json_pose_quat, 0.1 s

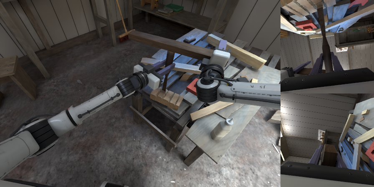R 689 -220 752, 95 -33 0, 0 0 -100, 41. L 679 -30 659, 79 -61 -8, 61 79 0, 32. Base. Head 10 49. Camera 146 13 1045, 65 11 -76, 17 -99 0
{"right": {"position": [0.689, -0.220, 0.752], "rotation": [0.410, -0.412, 0.575, -0.576], "gripper": 0.041}, "left": {"position": [0.679, -0.030, 0.659], "rotation": [0.642, 0.238, 0.695, -0.219], "gripper": 0.032}, "base": [0.000, 0.000, 0.000], "head": [0.173, 0.858]}

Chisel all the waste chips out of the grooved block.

{"right": {"position": [0.690, -0.220, 0.752], "gripper": 0.001}, "left": {"position": [0.679, -0.030, 0.653], "rotation": [0.636, 0.238, 0.701, -0.218], "gripper": 0.022}, "head": [0.173, 0.860]}
